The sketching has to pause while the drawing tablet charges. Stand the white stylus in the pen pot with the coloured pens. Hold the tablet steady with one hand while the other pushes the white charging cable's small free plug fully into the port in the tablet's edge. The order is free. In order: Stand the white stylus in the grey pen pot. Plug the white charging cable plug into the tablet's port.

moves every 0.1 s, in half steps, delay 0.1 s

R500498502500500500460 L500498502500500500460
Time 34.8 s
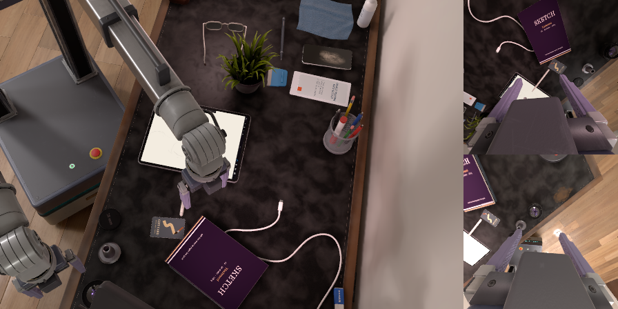C565 R431758303500600500416500446080e417695325 L502758349500600500416500446080e489695371

R505498505498494498460 L499498508498504502460
R517498510494486497460 L497498520494508501460
R528496518491478495460 L493496533490514503500
R537494523489470494462 L492496543487520504460
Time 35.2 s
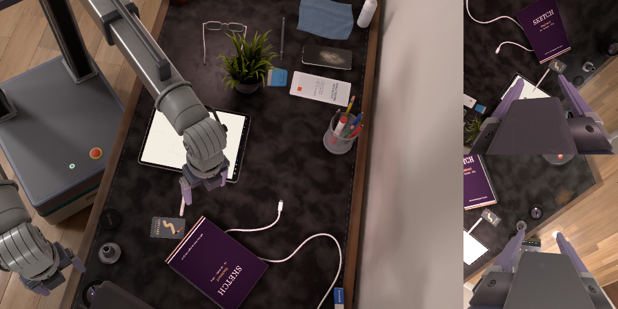C565 R433758305501600498419500441063e418695326 L502758352499600497414498449068e489695373

R541494526487464492500 L491494549485522504466
R545494526487464492500 L491494549486522502500
R543494528487464494500 L490494547486522502500
R543492528485464494500 L490492545484520500500
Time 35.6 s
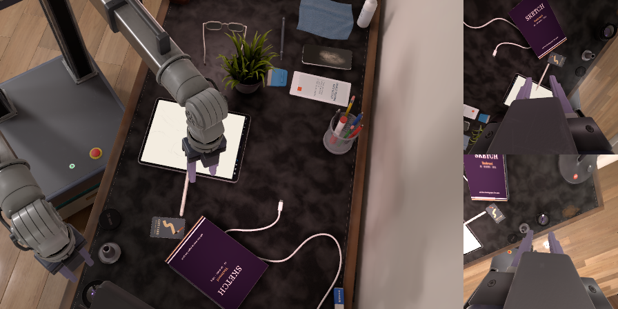C565 R442757309508599490436497423030e421695335 L501757361495599488407491464032e488695387

R541492528485464494500 L490492545484520500500
R540490530485464494500 L488490547484520498500
R542490530485464494500 L486490545484522498500
R540490532484466496500 L486490543484520498500
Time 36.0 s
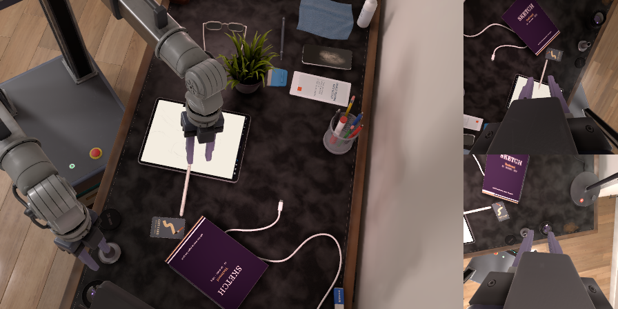C565 R451756315515597482458490410030e425695345 L498756371493597477403488479030e487695402

R540488532484466496500 L486488543484520496500
R538488531482466496500 L486488543483518494500
R538486533482464496500 L484486542483518494500
R538486535482466496500 L484486542483518494500
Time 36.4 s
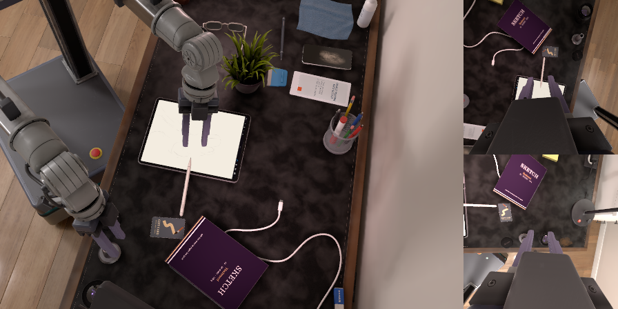C565 R459754321523594475481479404030e428695354 L496754379492594467401490494030e484695416

R538486535482466496500 L484486540483518492500
R538484535480466497500 L483484540483518492500
R532484533482470498500 L485486534485516492500
R527486526486476498500 L486488528489512492500
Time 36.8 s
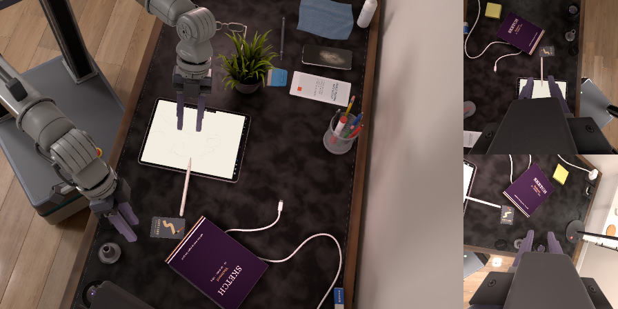C565 R467752328531590470504467406030e429695363 L493752388492590457400495508030e480695430

R518490519490482499500 L491490519493508493500
R512492514494488499500 L492492513495506495500
R505494509496494499500 L495494507496504497500
R502498502
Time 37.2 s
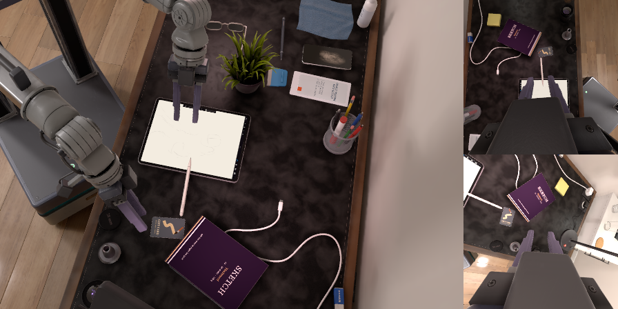C565 R471750332535588468514461409030e430695369 L491750391493588452401500514030e477695437

hold
R498498500500500498500
R498498500
hold
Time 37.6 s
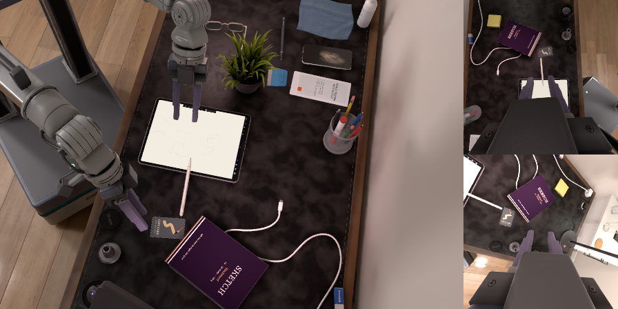C565 R471750332536588467515460409030e430695369 L491750391493587452401500514030e477695438

hold
hold
L498498502
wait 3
R500502500 L500500500
R500508500e502510500 L498508500e500510500
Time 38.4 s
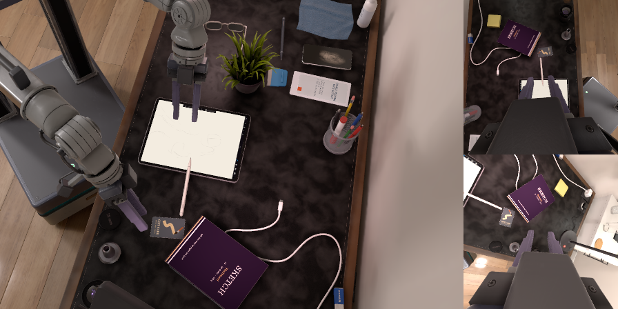C565 R471750332536587467514460409030e430695369 L491750392493587452401500514030e477695438

R500518500e500520500 L498518500e500520500
R498528502e500530500 L498528500e500530500
R498538502e500538500 L500538500e500538500
R498548500e503544496 L500548500e500544498
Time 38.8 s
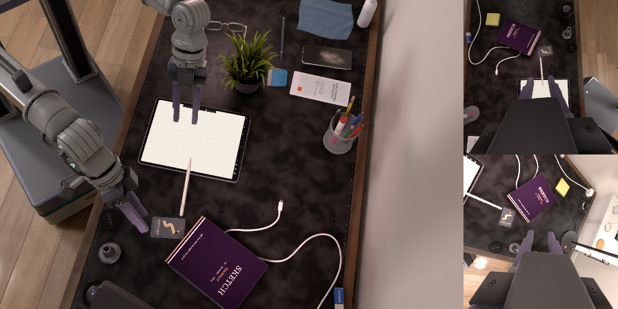C565 R471753332536587467514460409030e430699369 L491753392493587452401500514030e477699438

R500556500e507546493 L500556500e501546494
R500558500e507546493 L498556500e499546494
R500556500e504546497 L498556502e499546496
R498554500e502546498 L498552502e500546500
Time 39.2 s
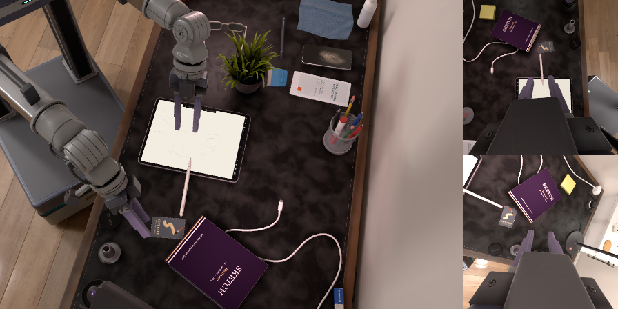C565 R471764332535588468515462409030e431708369 L491764391493588453401500514030e477708438

R498554500e502546498 L498554500e500546498
R498554500e502546498 L498554500e500546498
R498554500e502546500 L500552500e500546498
R498552502e502546500 L500552500e500546500
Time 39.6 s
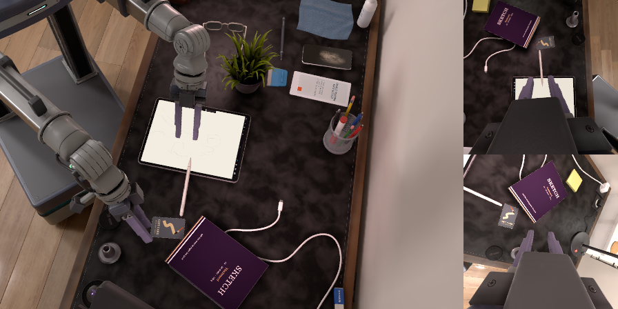C565 R471773332535588469515462409030e431719369 L491773392493588454401500514030e477719437

R500552502e502546500 L500552500e500546500
R500552500e502546498 L498552500e500546500
R500556500e504546497 L498554502e500546500
R498554500e502546498 L498554502e500546500
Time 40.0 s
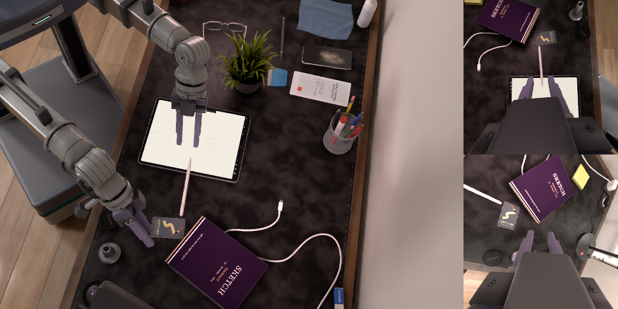C565 R471784332535588468515461409030e431728369 L491784391493588453401500514030e477728437

R498554500e502546498 L500554500e500546498
R498554500e502546498 L500554500e500546498
R500554500e502546498 L498552500e500546500
R500554500e502546498 L498552500e500546500
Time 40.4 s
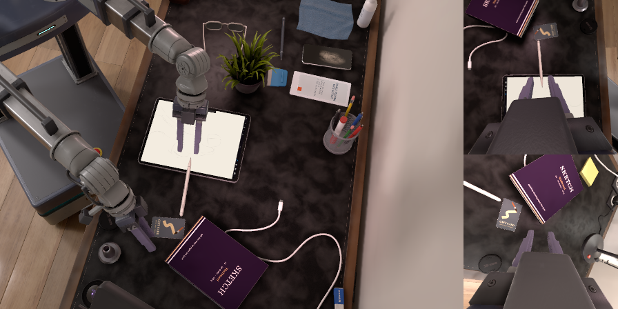C565 R471794332535588469515462409030e431738369 L491794392493588454401500514030e477738437

R500554500e502546498 L500554500e500546498
R498554502e502546500 L500554500e500546500
R498548502e498546502 L498548500e500546502
R500540500e495546505 L498540500e499546508
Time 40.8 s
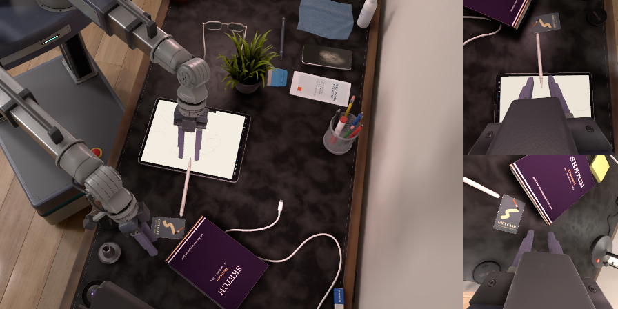C565 R471804332535588469515462409030e431748369 L491804392493588454401500514030e477748437

R500528500e497534504 L500528502e501534506
R500514500e500516502 L500512502e501516504
hold
hold
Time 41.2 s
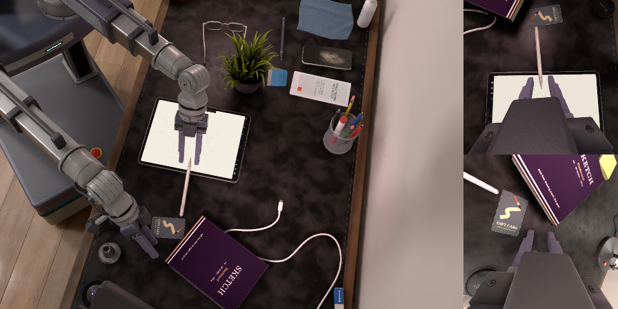C565 R471810332536587467514460409030e430756369 L491810392493587452401500514030e477756438

hold
R498498500 L500498500
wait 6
L500502500504500501500
L500508500508500499500
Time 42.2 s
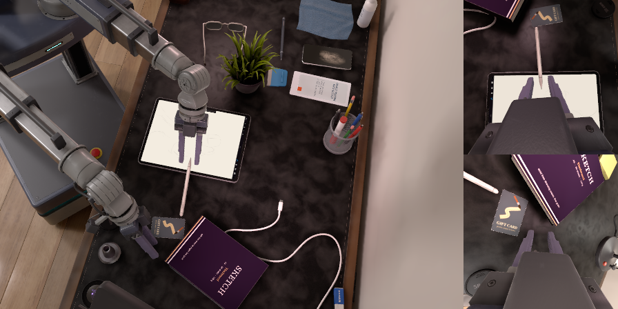C565 R471810332536587467514460409030e430755369 L491810392493588452401500514030e477755438

L500512500514498498500
L498514500517498496500
L498514500519500496500
L500512500518500498500
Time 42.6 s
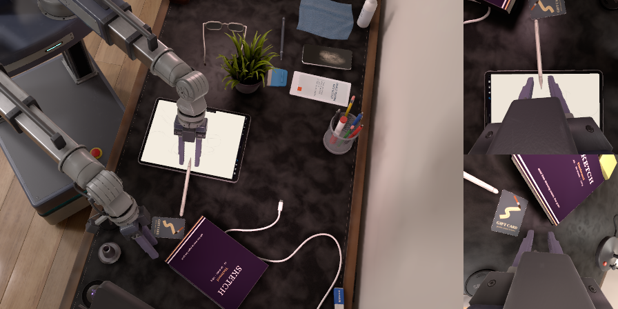C565 R471810332536587467514460409030e430756369 L491813392495592461401500514030e476756434

L500510500516500498500
L500506500512500498500
L498502502508500499500
hold
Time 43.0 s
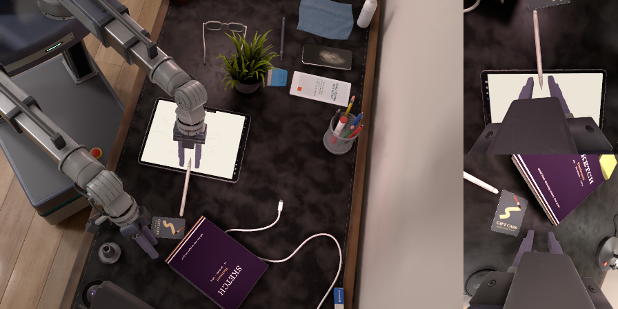C565 R471810332536587467514460409030e430756369 L491816391496596471401500514030e476756428

L498498500502500500500
hold
hold
hold
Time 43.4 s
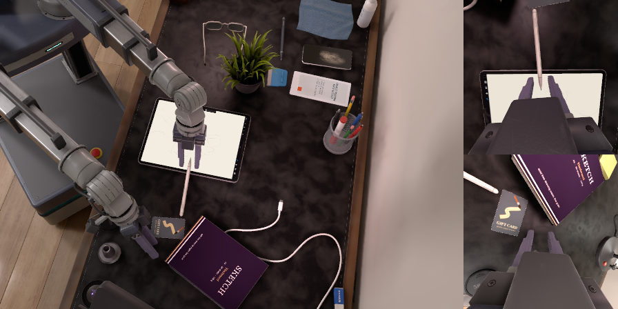C565 R471810332536587467514460409030e430755369 L491816391496596472401500514030e476755427

L500500500502500500500
L502500502504500499470
L502500500504500499500
hold
hold
